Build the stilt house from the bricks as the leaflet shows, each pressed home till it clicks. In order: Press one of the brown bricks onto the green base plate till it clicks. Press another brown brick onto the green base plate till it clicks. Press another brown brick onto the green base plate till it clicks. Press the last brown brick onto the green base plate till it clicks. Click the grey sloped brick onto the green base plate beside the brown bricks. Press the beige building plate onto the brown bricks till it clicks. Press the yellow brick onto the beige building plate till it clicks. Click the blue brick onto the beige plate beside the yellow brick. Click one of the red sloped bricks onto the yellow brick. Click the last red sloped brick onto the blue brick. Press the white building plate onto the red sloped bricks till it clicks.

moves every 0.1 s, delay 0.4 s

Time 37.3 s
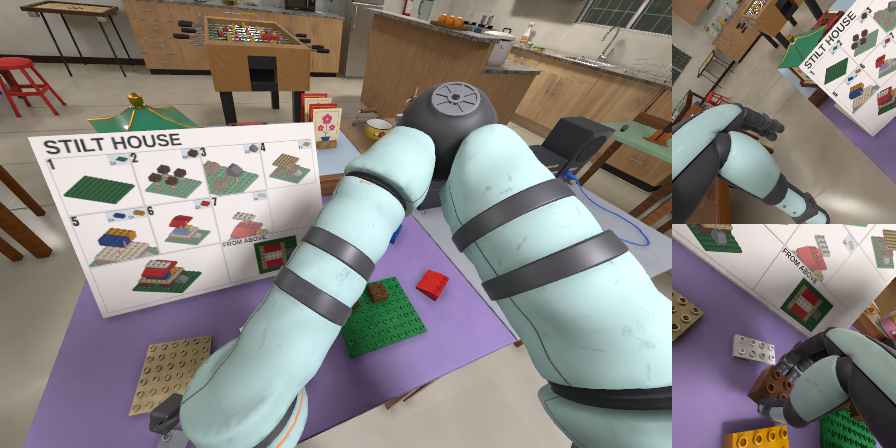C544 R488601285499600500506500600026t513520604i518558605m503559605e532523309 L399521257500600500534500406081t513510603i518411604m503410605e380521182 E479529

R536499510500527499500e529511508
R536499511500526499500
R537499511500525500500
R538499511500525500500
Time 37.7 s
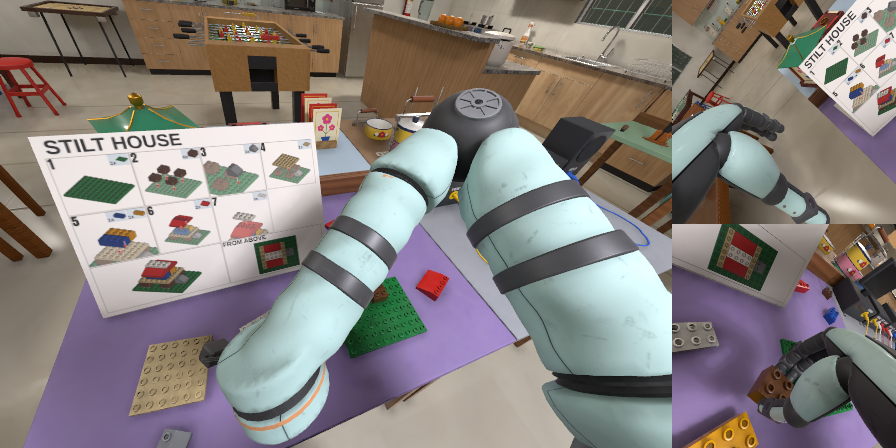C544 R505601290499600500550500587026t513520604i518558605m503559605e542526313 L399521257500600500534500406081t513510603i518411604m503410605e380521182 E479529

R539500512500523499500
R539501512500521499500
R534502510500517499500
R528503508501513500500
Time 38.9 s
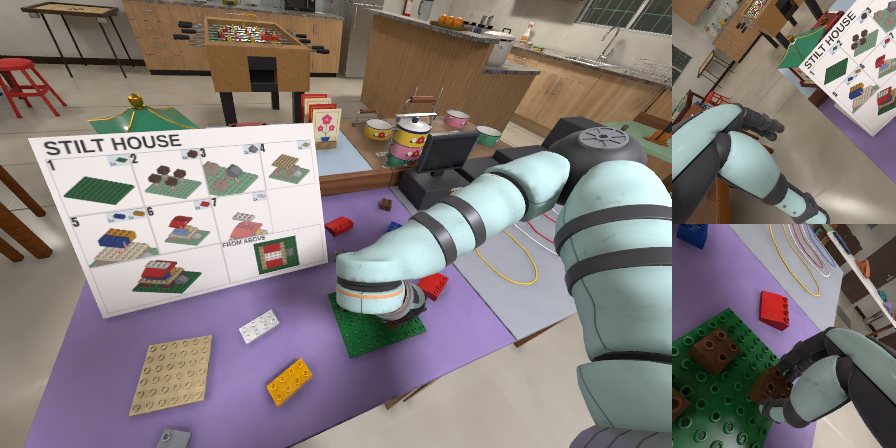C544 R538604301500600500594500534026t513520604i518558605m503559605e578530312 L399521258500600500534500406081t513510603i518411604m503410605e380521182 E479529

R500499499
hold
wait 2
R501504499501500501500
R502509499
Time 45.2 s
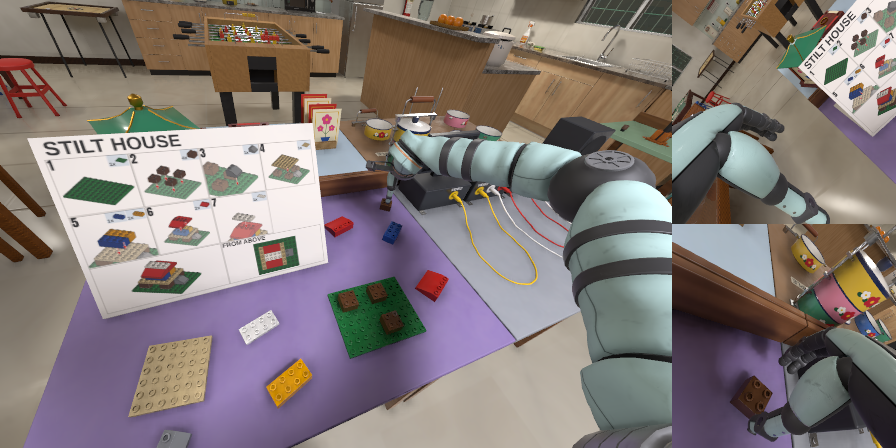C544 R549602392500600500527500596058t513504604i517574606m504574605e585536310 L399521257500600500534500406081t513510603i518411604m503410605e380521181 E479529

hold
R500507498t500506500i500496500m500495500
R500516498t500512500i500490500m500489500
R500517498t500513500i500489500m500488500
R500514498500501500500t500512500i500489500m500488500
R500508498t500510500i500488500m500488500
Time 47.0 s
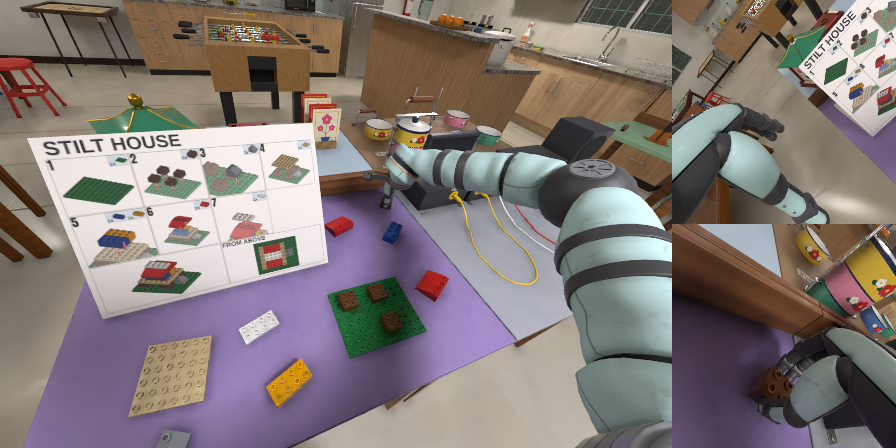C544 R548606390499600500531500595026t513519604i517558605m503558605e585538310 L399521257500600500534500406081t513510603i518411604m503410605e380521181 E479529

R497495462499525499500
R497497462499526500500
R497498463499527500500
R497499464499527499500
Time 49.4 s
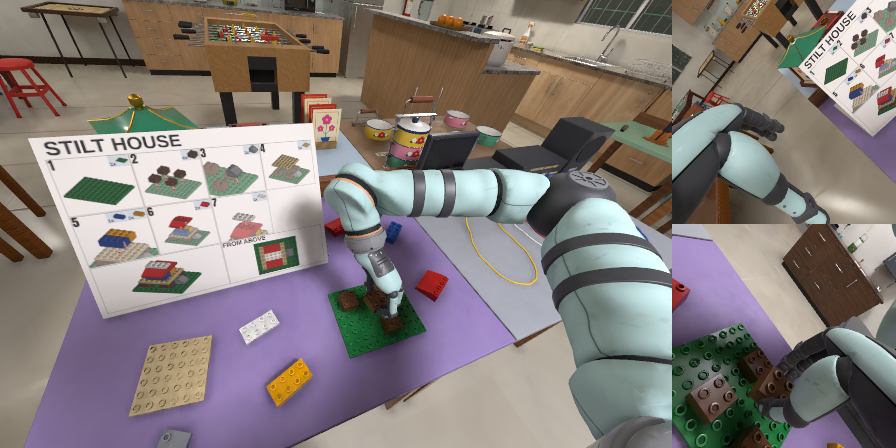C544 R527599302501600501548500412026t513519604i517558605m503558605e583547312 L399521258500600500534500406081t513510603i518411604m503410605e380521181 E479529

R499505496500503500500
R501501498500501500500
R501499499
hold
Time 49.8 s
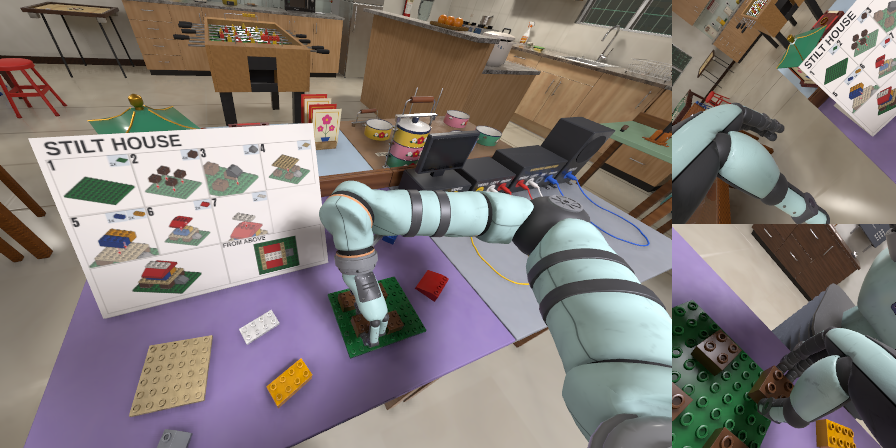C544 R523604296500600500533500406026t513520604i517558605m503558605e583555312 L399521258500600500534500406081t513510603i518411604m503410605e380521181 E479529

R501500500
R501505500500498500500t501524492
R502509499501496499500
R503507499501497499500
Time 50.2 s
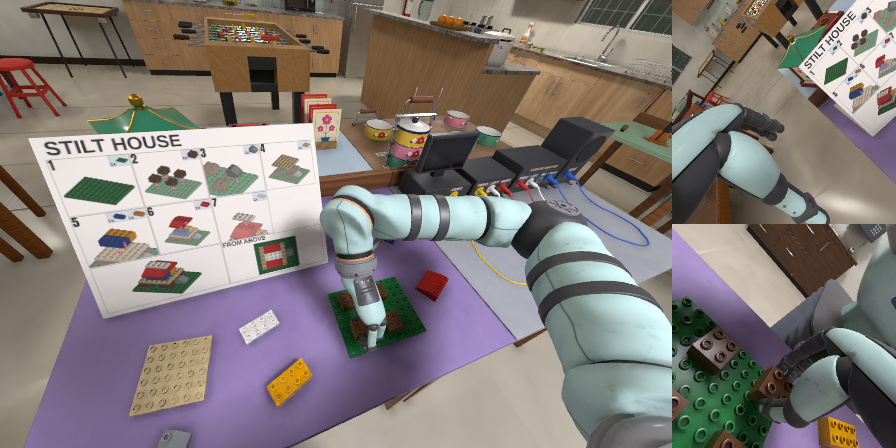C544 R522604295500600500533500405026t513520604i517558605m503558605e583556312 L399521258500600500534500406081t513510603i518411604m503410605e380521181 E479529

R503503500
R501500501
R499499500
R498499499
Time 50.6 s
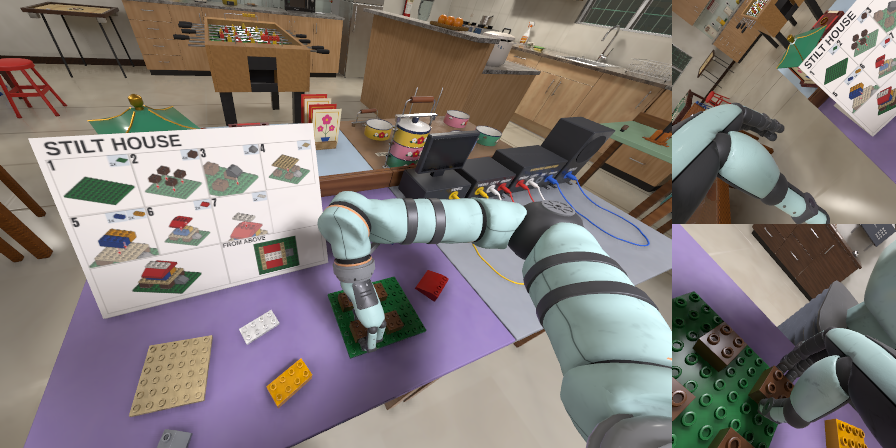C544 R523607296501600500536500407026t512520604i517558605m503558605e583556312 L399521258500600500534500406081t513510603i518411604m503410605e380521181 E479529

R499500497
R501500497
R503500498
R503500499
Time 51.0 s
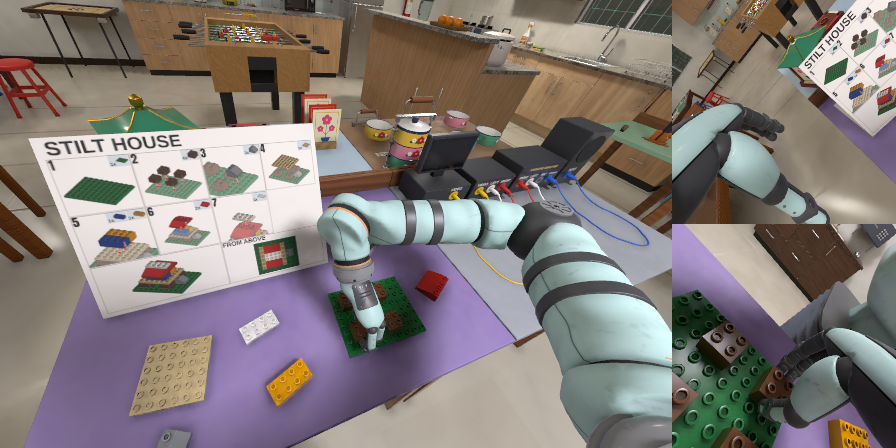C544 R523608296501600500536500407026t512520604i517558605m503558605e582557312 L399521258500600500534500406081t513510603i518411604m503410605e380521181 E479529

R503500501
R501501501
R500503500
R500504499
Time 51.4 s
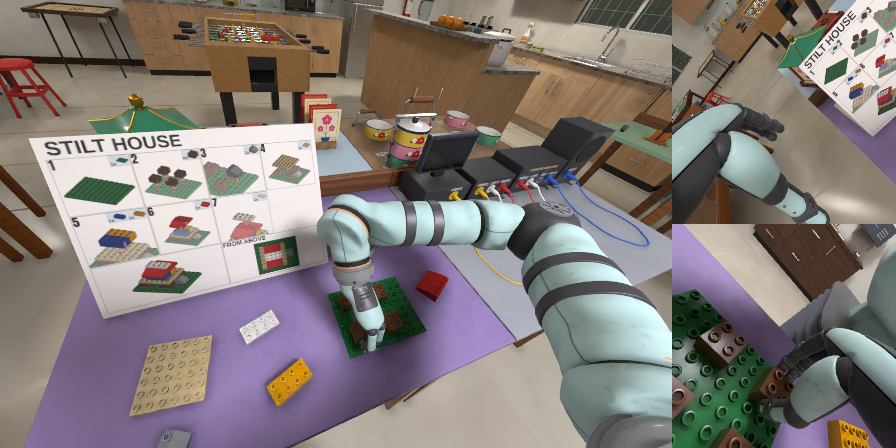C544 R523608295501600500536500407026t512519604i517558605m503558605e583557312 L399521258500600500534500406081t513510603i518411604m503410605e380521181 E479529

R500505499
R500507500
R500507500
hold
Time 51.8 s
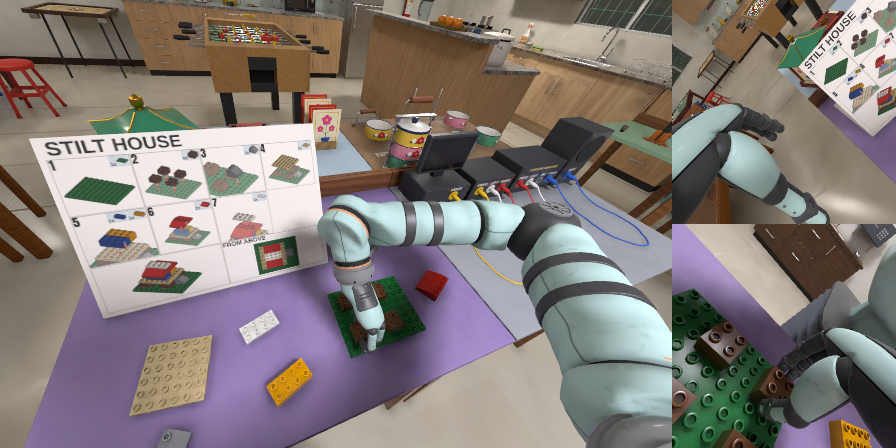C544 R523608296501600500536500407026t512519604i517558605m503558605e582557312 L399521258500600500534500406081t513510603i518411604m503410605e380521182 E479529

Rt502524493
hold
hold
R500501500t501518495i500488497m500494499
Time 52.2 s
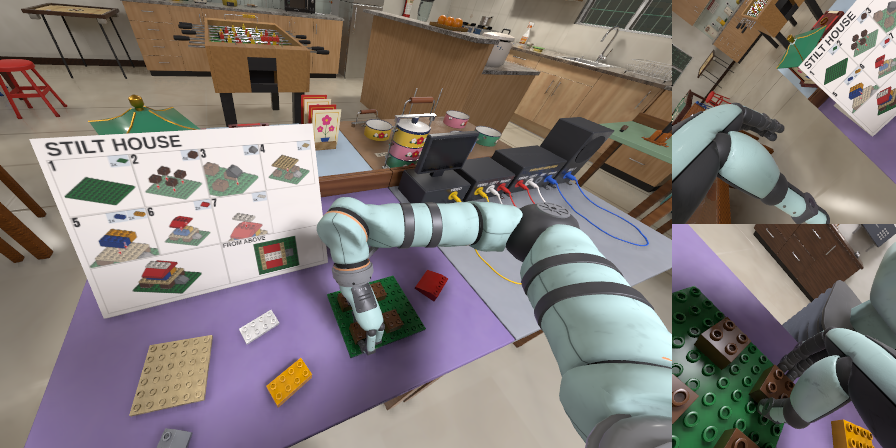C544 R523609296501600500536500407026t513519604i517557605m503558604e582558312 L399521258500600500534500406081t513510603i518411604m503410605e379521182 E479529

R500498500t500506499i500496499m500498500
Rt500499500i500501500m500501500
R501499499t500499500i500501500
Rt500498500i500501500m500502500
R501499499t500498500i500502500m500502500
Rt500495500i500506500m500506500
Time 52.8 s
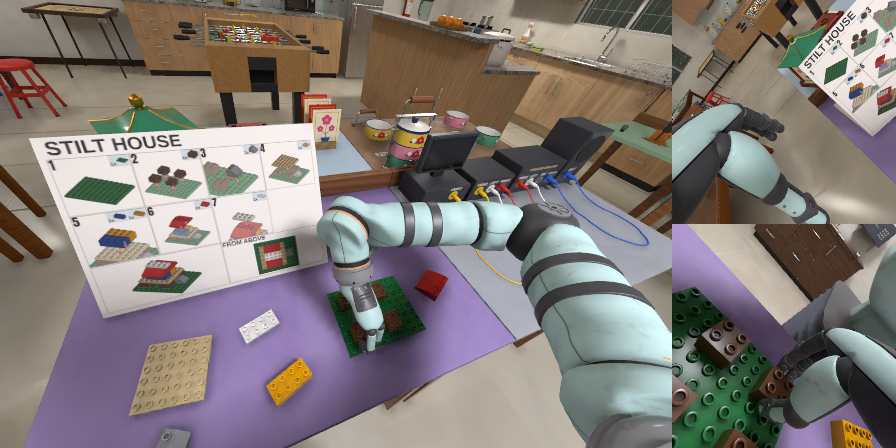C544 R523609296501600500536500407027t513518604i517558605m503558605e582557312 L399521258500600500534500406081t513510603i518411604m503410605e380521182 E479529

Rt500492500i500508500m500508500
Rt500494500i500507500
Rt500497500
R501498499t500501500
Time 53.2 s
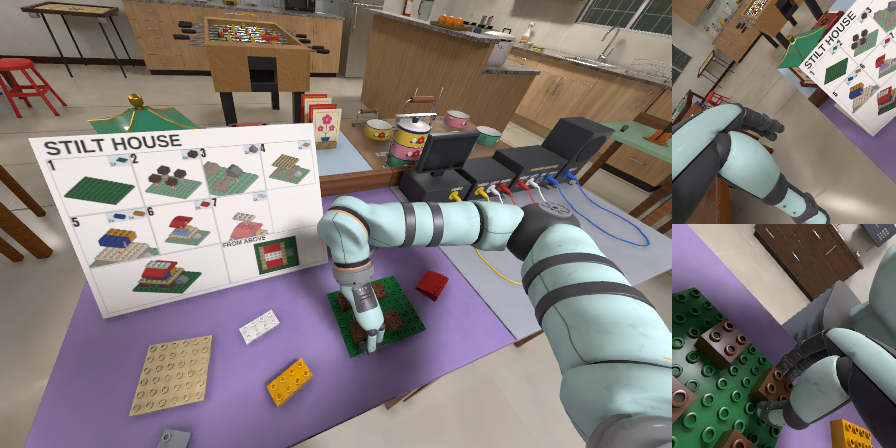C544 R523609296501600500536500407032t513516604i517560605m503561605e582557312 L399521258500600500534500406081t513510603i518411604m503410605e380521181 E479529

R499489498t500495500i500506500m500506500
R497478497t500494500i500506500m500507500
R484477490500503500500
R469482480500505500500
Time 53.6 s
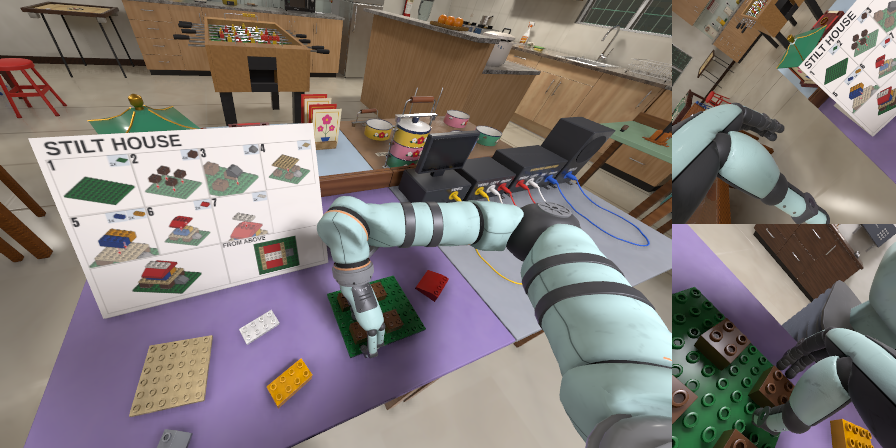C544 R523609296501600500536500407046t513510604i517568605m503568605e582557312 L399521258500600500534500406081t513510603i518411604m503410605e380521181 E479529

R460489474500507500500
R457495473500508501500
R457498473499509501500
R458499473499509501500e459523498
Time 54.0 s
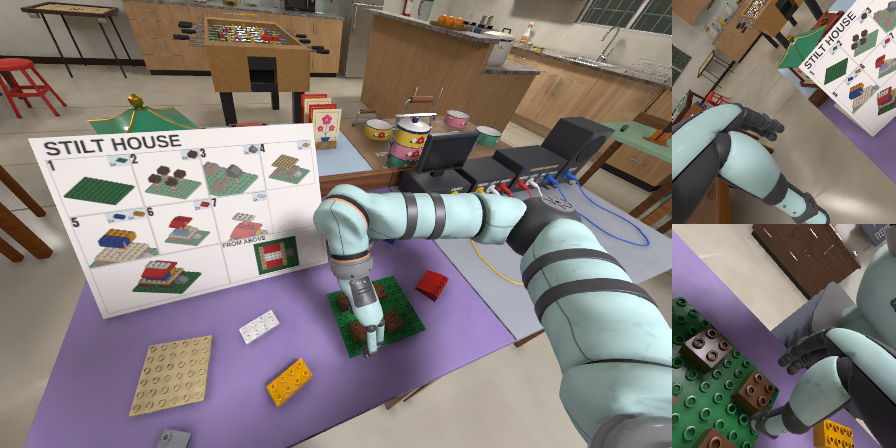C544 R517601293501600501533500406057t512505604i517574605m503574605e576557314 L399521258500600500534500406081t513510603i518411604m503410605e379521182 E479529

R458499473500510501500e459522495
R457499473500510501500
R457499473500510501500
R458499473500510501500
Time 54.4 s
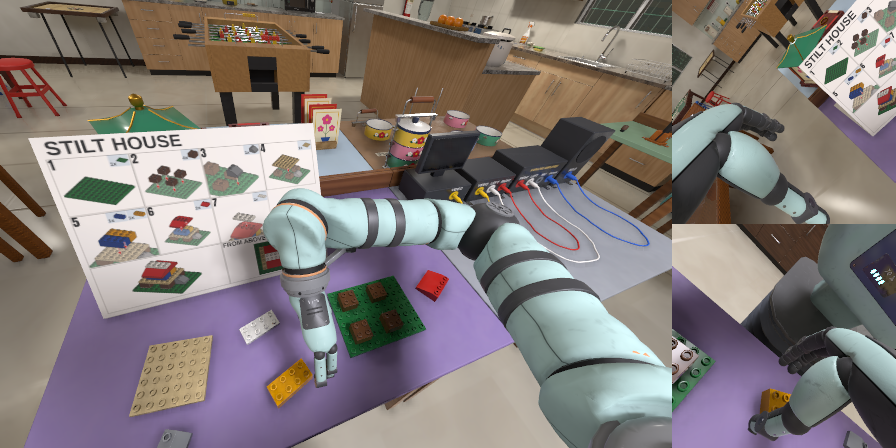C544 R499599281502600500522500402057t512504604i517574605m503575605e558565315 L399521258500600500534500406081t513510603i518411604m503410605e380521181 E479529

R458500473500509502500
R458500473500508502500
R463502477500507501500
R470503481500505501500
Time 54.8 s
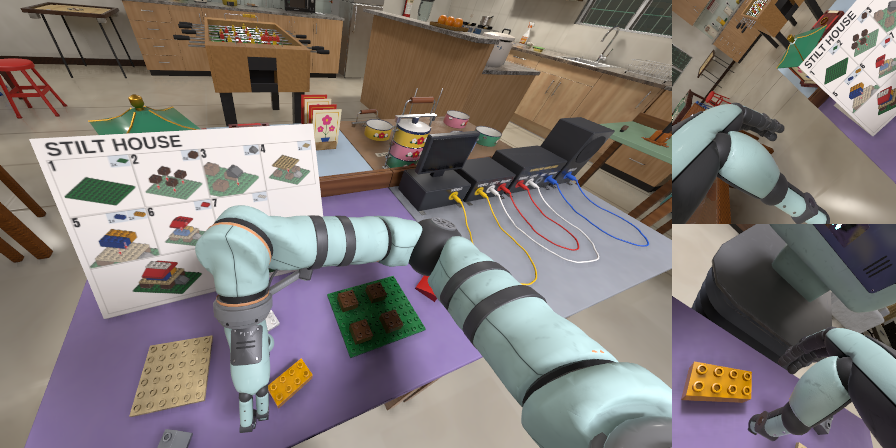C544 R480599270502600500508500400057t512504604i517574605m503575605e540571311 L399522258500600500534500406081t513510603i518411604m503410605e380521182 E479529

R480505487500503502500
R489506492500502502500
R496504496
hold
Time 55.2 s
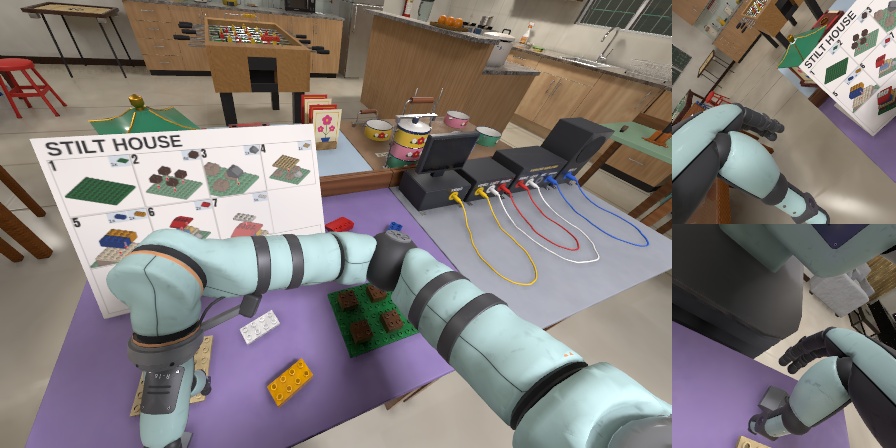C544 R463600259502600500497500400057t512504604i517574605m503575605e525573305 L399522258500600500534500406081t513510603i518411604m503410605e380521182 E479529

hold
R501508500500502500500t500503500i500498500m500498500
R501516500500503500500t500509500i500493500m500493500
R501517500500503500500t500513500i500488500m500488500
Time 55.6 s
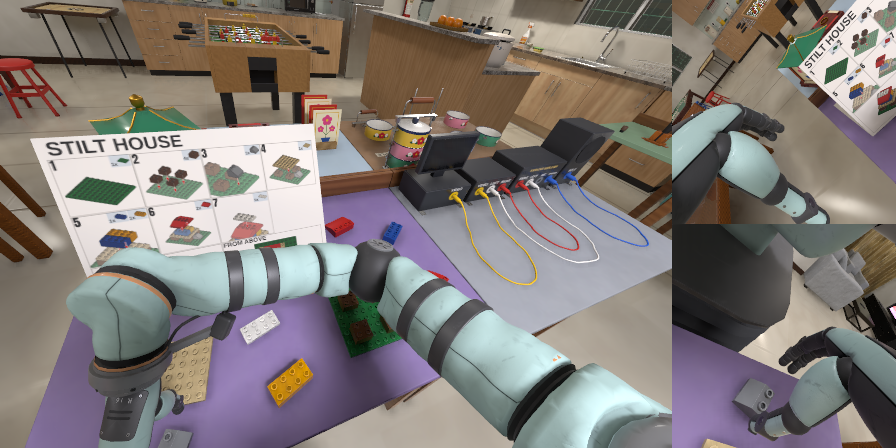C544 R458602256500600500494500400057t512504604i517574605m503575605e523575303 L399522258500600500534500406081t513510603i518411604m503410605e380521182 E479529

R501514500t500512500i500488500m500488500e502511496
R501508499t500511500i500488500m500488500
R501503499t500510500i500489500m500488500
Rt500506500i500497500m500495500
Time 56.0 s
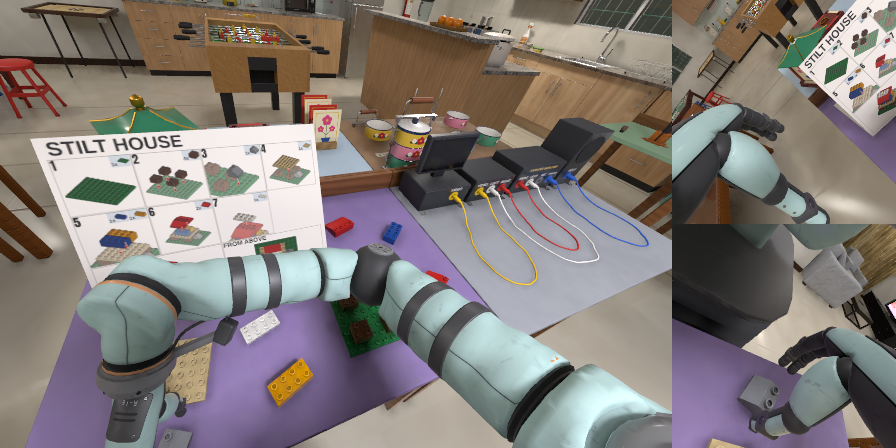C544 R458607256500600500492500400049t513509604i517570605m503571605e524578303 L399522258500600500534500406081t513510603i518411604m503410605e380521182 E479529

Rt501503499i500497499m501500499
Rt501514496i500492497m501498498
Rt502522492i500486495m501494497
R501498500t502523492i500485495
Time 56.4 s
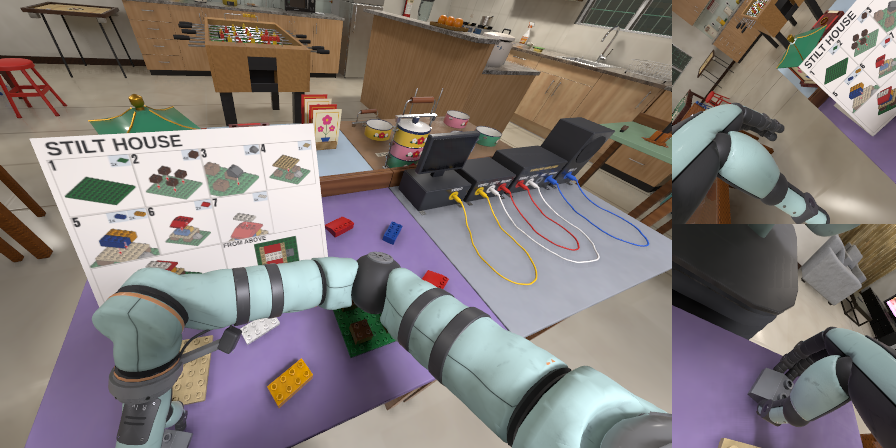C544 R458611256500600500491500400028t512518605i517558606m503559606e524580302 L399521258500600500534500406081t513510603i518411604m503410605e380521182 E479529

R502487500t502523493i499483495m500491498
R505476501500499500500i499483495
R516470508500497500500
R527469516500496500500
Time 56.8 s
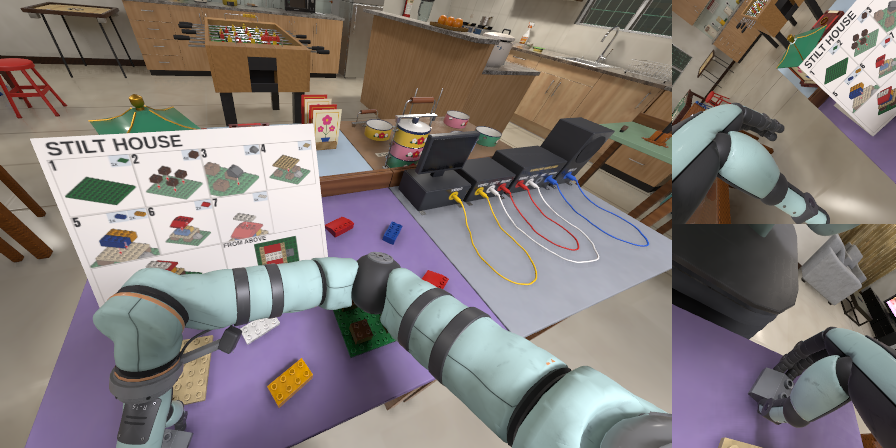C544 R458611256500600500491500400026t513520604i518558605m504559605e525580302 L399522258500600500534500406081t513510603i518411604m503410605e380521182 E479529

R536476522500496500500
R541486525500495500500
R543494526500494500500
R544497527500494499500e541494511
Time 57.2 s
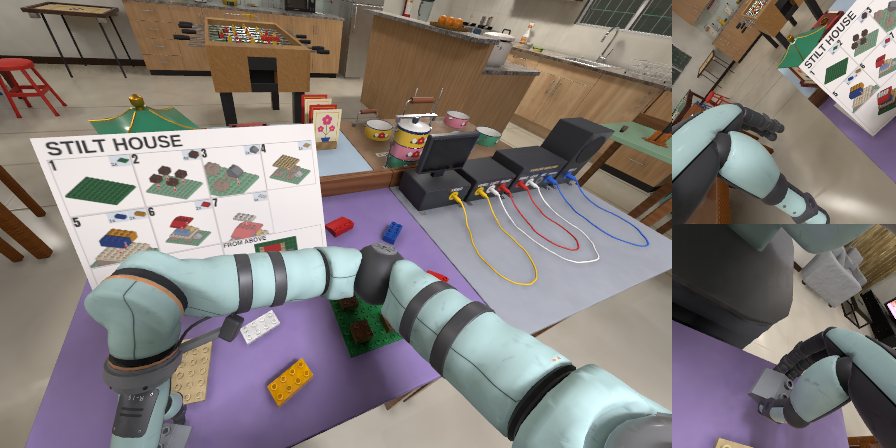C544 R462601259500600500493500400026t512519604i517558605m503559605e529574307 L399522258500600500534500406081t513510603i518411604m503410605e380521182 E479529

R544498527500494499500
R543499527500493499500
R543499526500492499500
R544499526500493499500
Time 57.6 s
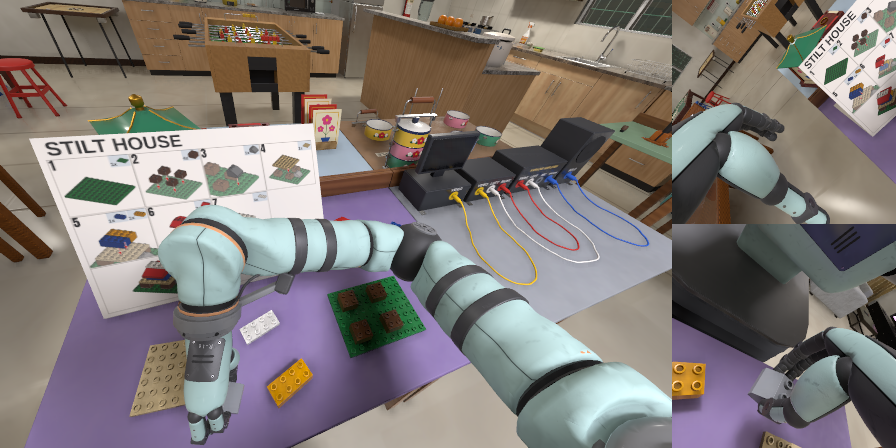C544 R479596270499600500501500400026t512519604i517558605m503558605e546570313 L399521258500600500534500406081t513510603i518411604m503410605e380521181 E479529

R544499527500493499500
R544500527500493499500
R544500527500493499500
R544499527500493500500
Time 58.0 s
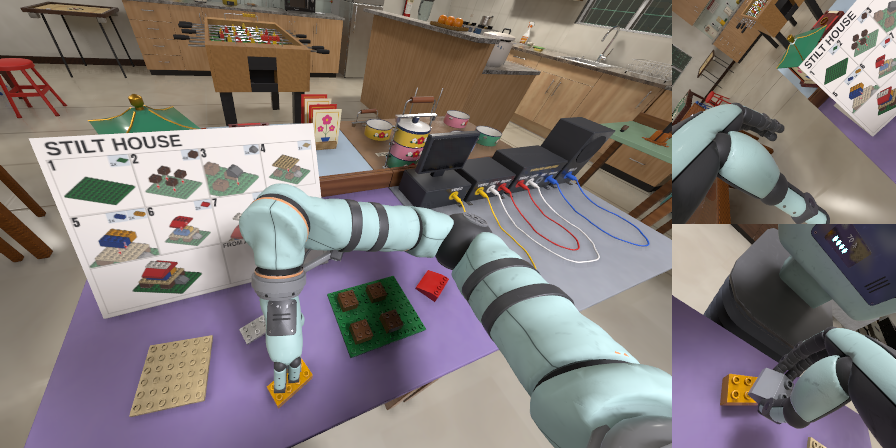C544 R498596282499600500511500401026t512519604i517558605m503558605e565564315 L399521258500600500534500406081t513510603i518411604m503410605e380521181 E479529

R544499527500494500500
R543500527501494499500
R543503526501494499500
R541507525500495499500
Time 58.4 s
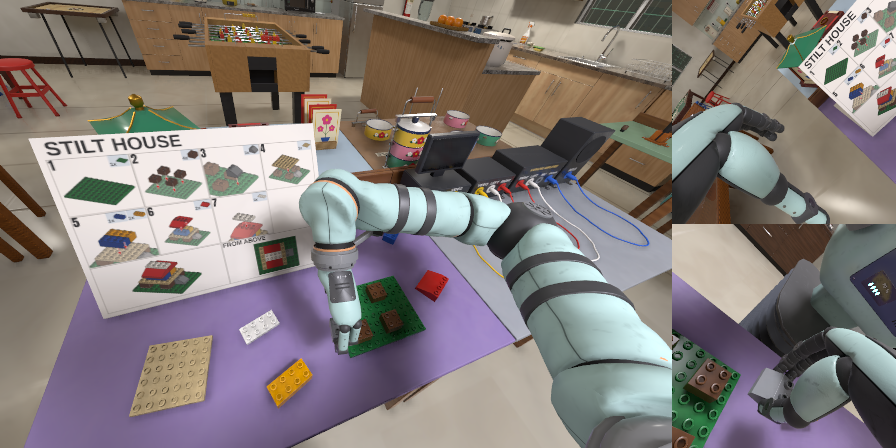C544 R516596294500600500521500402026t512519604i517558605m503558605e582555312 L399521258500600500534500406081t513510603i518411604m503410605e380521181 E479529

R534512521500496499500
R524516514
R514515508501498500500
R506511503
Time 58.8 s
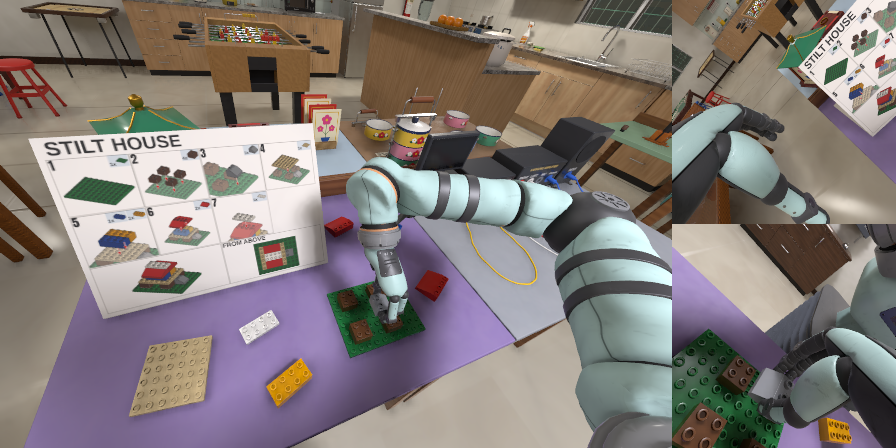C544 R535597306499600500529500404026t512519604i517558605m503558605e595547307 L399521258500600500534500406081t513510603i518411604m503410605e380521181 E479529

R502505500
R501501499
Rt503524493m500492497
hold
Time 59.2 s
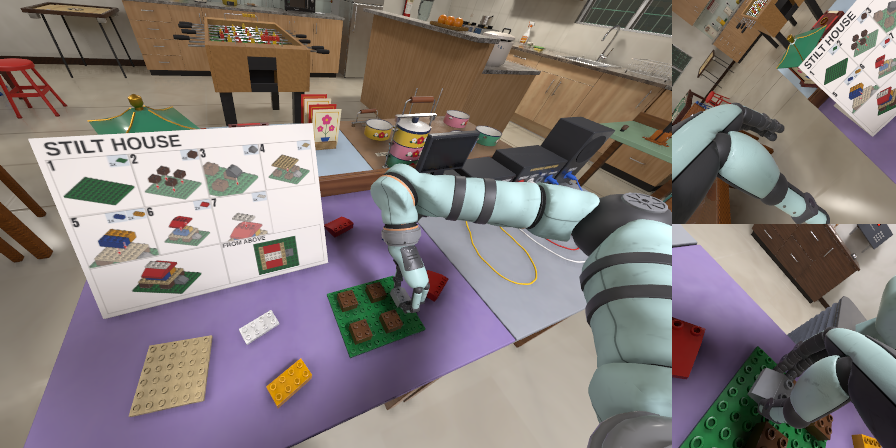C544 R543604311499600500533500406026t512519604i517558605m503558605e598547305 L399521258500600500534500406081t513510603i518411604m503410605e380521181 E479529

R500500499
R498505499499499500500
R496509499498498500500
R498507500
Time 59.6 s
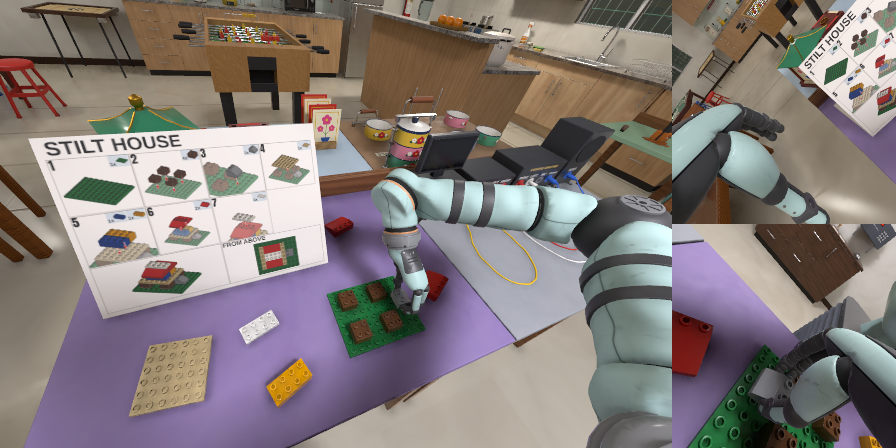C544 R544605312500600500533500406026t513519604i517558605m503558605e598547305 L399521258500600500534500406081t513510603i518411604m503410605e380521181 E479529

R500502500500500501500
R500500500
R499500500
R498500499
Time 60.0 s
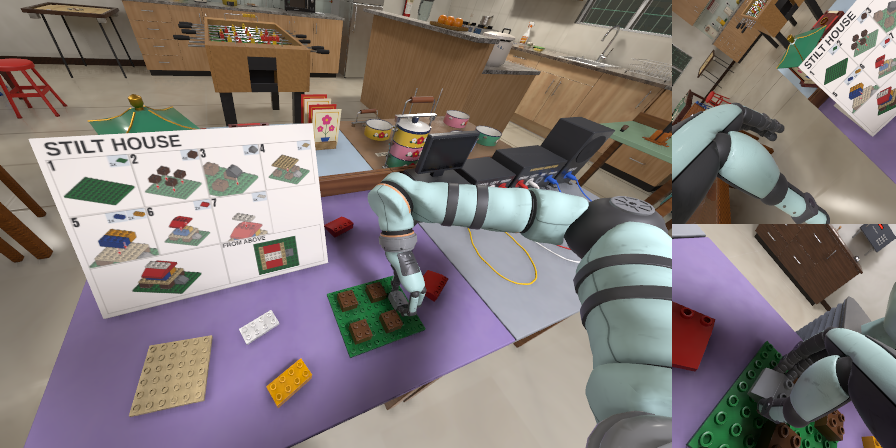C544 R543608311500600498534498406026t513519604i517558605m503558605e596549306 L399521258500600500534500406081t513510603i518411604m503410605e380521181 E479529

R498500498
R501500497
R503500497
R503500499
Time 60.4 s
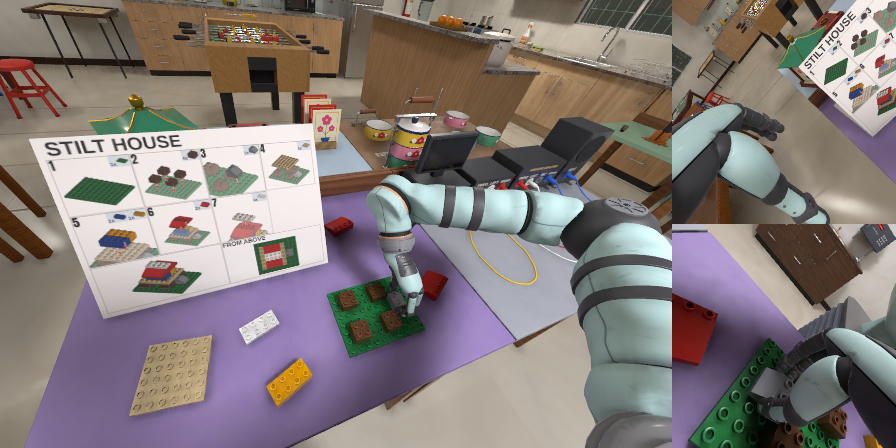C544 R542608312499600498534499406026t514519604i517558605m503558605e596549306 L399521258500600500534500406081t513510603i518411604m503410605e379521182 E479529

R502500501
R501502501
R500503500
R500505500
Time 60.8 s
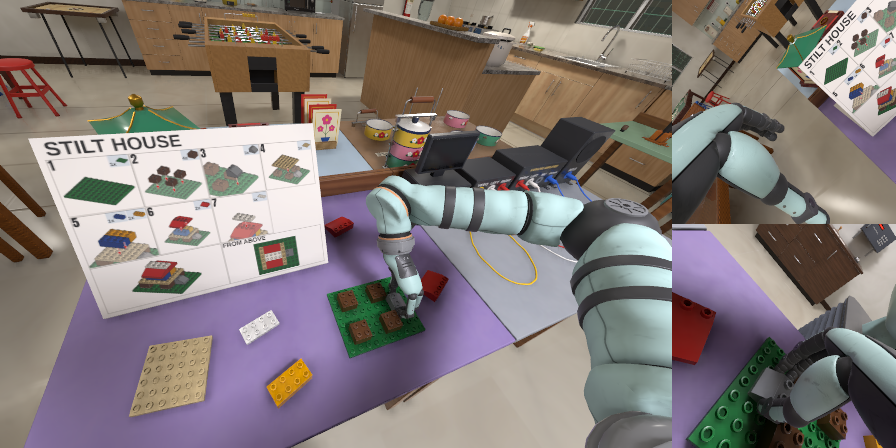C544 R542608311499600498534499406026t513519604i517557605m503558605e597549306 L399521258500600500534500406081t513510603i518411604m503410605e380521181 E479529

R500506500
R500506500
R501506500
R501506500
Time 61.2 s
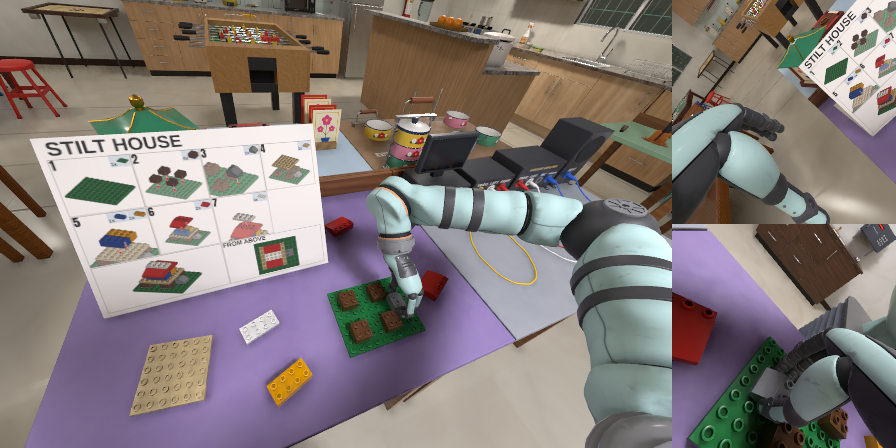C544 R542609312499600498534499406026t513519604i517558605m503558605e596550306 L399521258500600500534500406081t513510603i518411604m503410605e380521182 E479529

hold
hold
R501502500t501518495i500488497m500494499
R501498500t500506499i500496499m500498500
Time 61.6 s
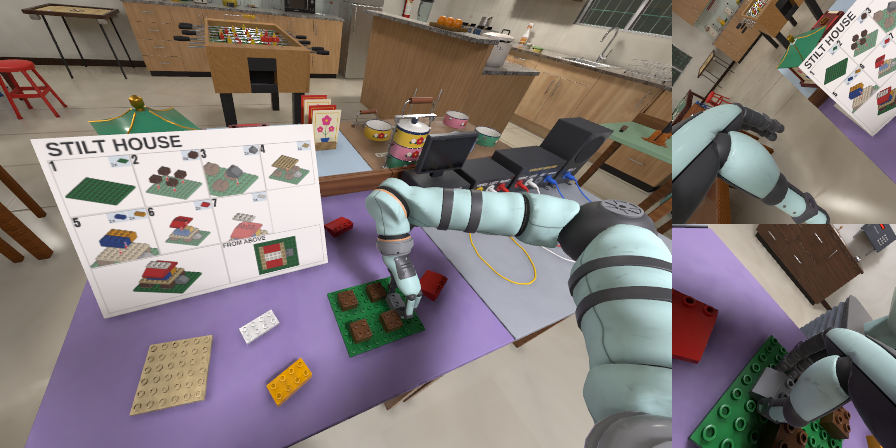C544 R542610312499600499534499406026t513519604i517557605m503558605e596550307 L399522258500600500534500406081t513510603i518411604m503410605e380521182 E479529

R500498500t500499500i500501500m500501500
Rt500499500i500501500
R501498499t500498500i500501500m500502500
Rt500498500i500502500m500502500
Rt500495500i500506500m500506500
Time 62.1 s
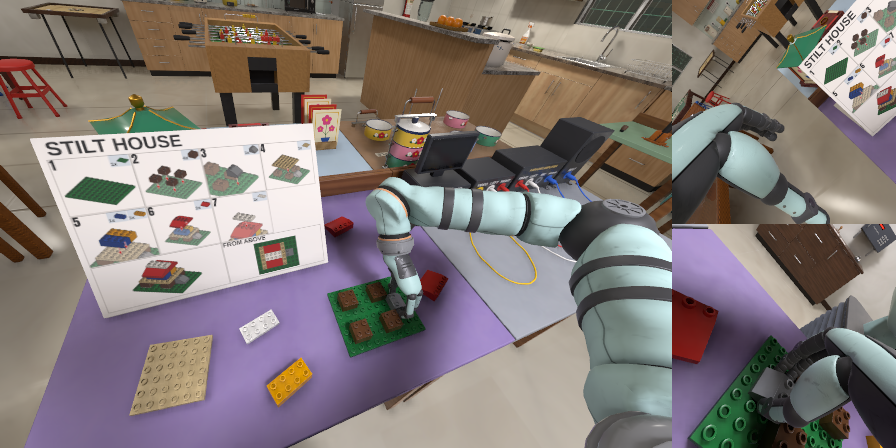C544 R542609312499600498534499406027t513519604i518559605m503559605e596550306 L399521258500600500534500406081t513510603i518411604m503410605e380521182 E479529

Rt500492500i500508500m500507500
Rt500494500m500506500
hold
Rm500502500
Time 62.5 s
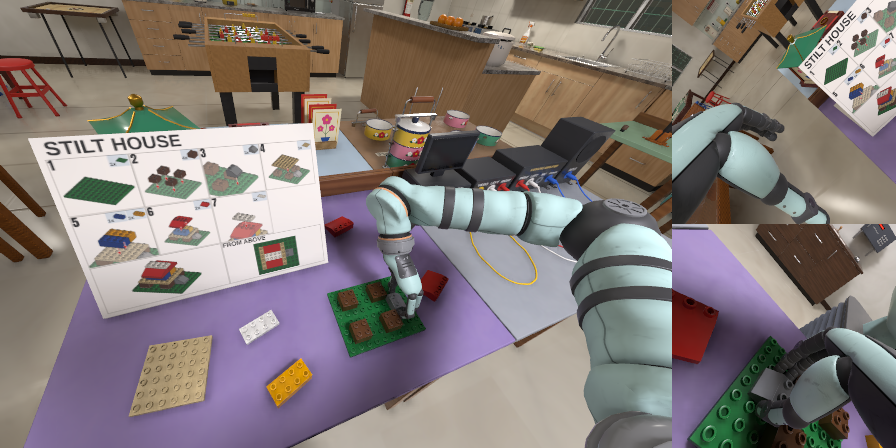C544 R542609311499600498534499406034t513516604i518562605m503562605e596549306 L399521258500600500534500406081t513510603i518411604m503410605e380521181 E479529

R499493499t500497500i500504500m500504500
R498481498
R487477494
R469481488500501500500
